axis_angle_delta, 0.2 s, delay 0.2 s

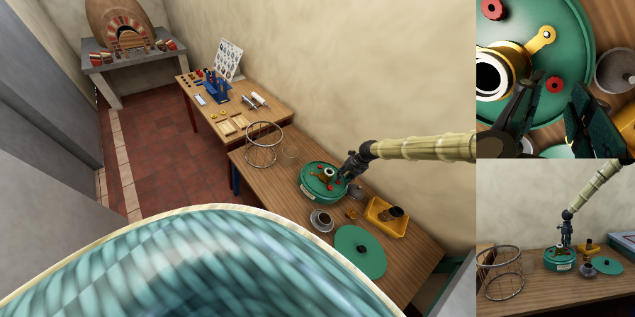R 832 -91 859, 0 0 -100, 36 -93 0, 34. Base. Camera 106 49 1621, 46 40 -79, 66 -75 0

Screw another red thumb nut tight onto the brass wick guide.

position: -0.2 0.1 -1.5
base: 0.0 0.0 0.0
